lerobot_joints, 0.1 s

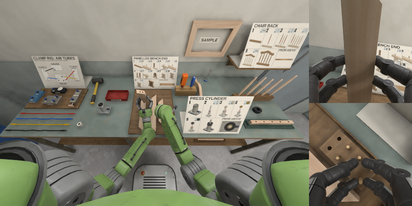R joints -26 -17 39 91 110 130 -73, 460 -120 73, 29 -29 -91, -71 -71 0, 4, tips 18 -10 146, 18 9 146, -18 11 147, -18 -11 147. L joints -31 -12 11 83 48 53 19, 578 78 179, 96 15 25, 12 -99 11, 37, tips 18 26 145, 18 -27 146, -18 -27 146, -18 26 146. Torso joints 757. Base. Head 0 54. Camera 106 0 774, 59 0 -81, 0 -100 0
{"right_j1.pos": -26.2, "right_j2.pos": -17.2, "right_j3.pos": 38.5, "right_j4.pos": 91.2, "right_j5.pos": 109.7, "right_j6.pos": 129.6, "right_j7.pos": -72.8, "right_grip.pos": 3, "right_thumb_x.pos": 18.4, "right_thumb_y.pos": -10.2, "right_thumb_z.pos": 146.5, "right_index_x.pos": 18.4, "right_index_y.pos": 9.5, "right_index_z.pos": 146.1, "right_middle_x.pos": -18.4, "right_middle_y.pos": 11.2, "right_middle_z.pos": 147.0, "right_ring_x.pos": -18.4, "right_ring_y.pos": -11.0, "right_ring_z.pos": 147.0, "left_j1.pos": -31.4, "left_j2.pos": -11.6, "left_j3.pos": 11.3, "left_j4.pos": 83.3, "left_j5.pos": 47.6, "left_j6.pos": 52.9, "left_j7.pos": 18.5, "left_grip.pos": 29, "left_thumb_x.pos": 18.5, "left_thumb_y.pos": 25.6, "left_thumb_z.pos": 145.4, "left_index_x.pos": 18.4, "left_index_y.pos": -27.2, "left_index_z.pos": 145.6, "left_middle_x.pos": -18.4, "left_middle_y.pos": -27.1, "left_middle_z.pos": 145.6, "left_ring_x.pos": -18.4, "left_ring_y.pos": 25.8, "left_ring_z.pos": 145.7, "t1.pos": 757.0, "forward.pos": 0.0, "left.pos": 0.0, "turn_left.pos": 0.0, "pan.pos": 0.1, "tilt.pos": 54.1}

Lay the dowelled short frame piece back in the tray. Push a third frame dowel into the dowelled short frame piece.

{"right_j1.pos": -25.7, "right_j2.pos": -15.9, "right_j3.pos": 41.9, "right_j4.pos": 94.2, "right_j5.pos": 107.6, "right_j6.pos": 136.9, "right_j7.pos": -77.9, "right_grip.pos": 3, "right_thumb_x.pos": 18.4, "right_thumb_y.pos": -10.3, "right_thumb_z.pos": 147.0, "right_index_x.pos": 18.4, "right_index_y.pos": 9.8, "right_index_z.pos": 146.3, "right_middle_x.pos": -18.4, "right_middle_y.pos": 9.2, "right_middle_z.pos": 147.0, "right_ring_x.pos": -18.4, "right_ring_y.pos": -10.1, "right_ring_z.pos": 146.7, "left_j1.pos": -31.4, "left_j2.pos": -11.6, "left_j3.pos": 11.3, "left_j4.pos": 83.3, "left_j5.pos": 47.5, "left_j6.pos": 52.8, "left_j7.pos": 18.5, "left_grip.pos": 18, "left_thumb_x.pos": 18.4, "left_thumb_y.pos": -7.5, "left_thumb_z.pos": 129.4, "left_index_x.pos": 18.4, "left_index_y.pos": 21.2, "left_index_z.pos": 118.2, "left_middle_x.pos": -18.4, "left_middle_y.pos": 21.2, "left_middle_z.pos": 118.2, "left_ring_x.pos": -18.4, "left_ring_y.pos": -21.8, "left_ring_z.pos": 118.1, "t1.pos": 757.2, "forward.pos": 0.0, "left.pos": 0.0, "turn_left.pos": 0.0, "pan.pos": 0.1, "tilt.pos": 54.1}
